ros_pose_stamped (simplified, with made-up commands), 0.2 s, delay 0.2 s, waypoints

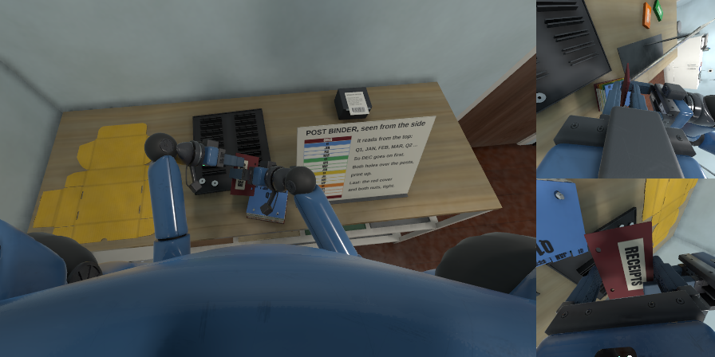R 409 68 165, 38 66 -65, -18 74 64, 89. L 438 95 198, 18 -74 -65, -38 -66 65, 20. Base. Head 0 66. Camera 90 0 854, 41 0 -91, 0 -100 0
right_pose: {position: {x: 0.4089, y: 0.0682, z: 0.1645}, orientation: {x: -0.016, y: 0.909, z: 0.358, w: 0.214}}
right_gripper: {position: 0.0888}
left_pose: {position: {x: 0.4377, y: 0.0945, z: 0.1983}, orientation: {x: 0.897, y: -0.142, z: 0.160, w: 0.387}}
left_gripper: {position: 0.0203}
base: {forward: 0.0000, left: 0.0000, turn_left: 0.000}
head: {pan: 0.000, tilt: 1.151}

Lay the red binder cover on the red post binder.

right_pose: {position: {x: 0.4098, y: 0.0636, z: 0.1602}, orientation: {x: -0.014, y: 0.909, z: 0.359, w: 0.212}}
right_gripper: {position: 0.0791}
left_pose: {position: {x: 0.4346, y: 0.1064, z: 0.2086}, orientation: {x: 0.896, y: -0.144, z: 0.160, w: 0.388}}
base: {forward: 0.0004, left: 0.0002, turn_left: 0.000}
head: {pan: -0.001, tilt: 1.148}
